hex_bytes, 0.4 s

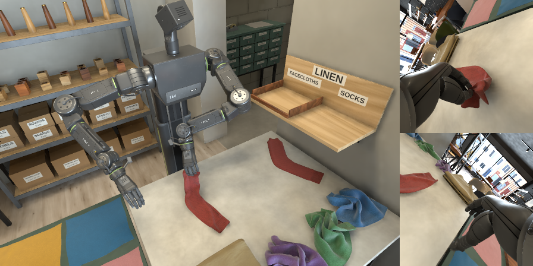R -316 771 632, 18 97 -18, 67 -26 -69, 71, tips 12 -3 105, 18 81 105, 3 81 105, -10 81 103, -23 79 90. L -106 802 803, 15 99 3, -2 -3 100, 0, tips 13 -36 102, 17 -48 104, 3 -47 104, -10 -45 102, -23 -45 92. Base. Camera 907, -4 58 81, 100 8 0

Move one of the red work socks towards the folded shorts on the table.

8008008008008008001EE8008008008008008008008008008008008008008008008618FA9BE7AA7D9808FFF800800800800800800800800800800800800800800800800800800
